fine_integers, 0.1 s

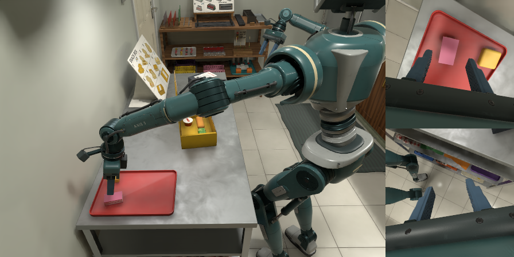R 505 -193 1019, -3 56 -83, 100 3 -2, 55. L 243 786 887, 9 22 -97, 93 -37 0, 60. Base. Camera -419 884 1533, 68 -44 -58, -56 -83 -4
50458,-19293,101864,-18482,-18944,-5529,5494,24328,78552,88728,-24757,-16768,-3026,6013,0,0,0

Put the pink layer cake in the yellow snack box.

50465,-19271,101866,-18481,-18946,-5525,5494,24429,78648,86728,-24721,-16747,-3040,6013,-1,5,-1
